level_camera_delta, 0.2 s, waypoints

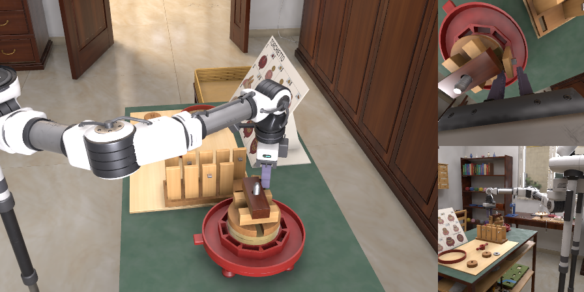R 126 692 884, 2 100 0, 15 0 99, 24. Base. Camera 858, 1 56 83, 100 -2 0

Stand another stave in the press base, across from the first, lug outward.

R500488500 B500500500
